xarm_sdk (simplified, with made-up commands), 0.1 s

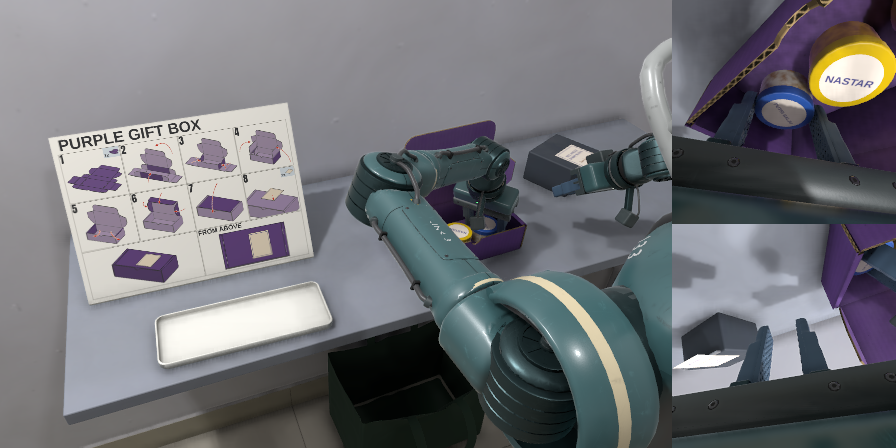R 497 -209 951, 69 13 -71, -5 99 14, 26. L 541 -68 874, 22 -28 -93, 80 60 1, 56. Base. Camera -182 501 1569, 74 -26 -62, -34 -94 -1
right.set_servo_cartesian([497.3, -208.7, 951.4, 169.1, 43.6, 175.4])
right.set_gripper_position(201)
left.set_servo_cartesian([540.7, -68.5, 873.5, 179.7, 21.1, 126.8])
left.set_gripper_position(430)
base.move(0.0, 0.0, 0.0)

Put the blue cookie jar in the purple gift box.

right.set_servo_cartesian([497.3, -208.9, 951.1, 169.1, 43.6, 175.4])
left.set_servo_cartesian([540.8, -67.0, 870.6, 179.6, 21.1, 126.6])
left.set_gripper_position(411)
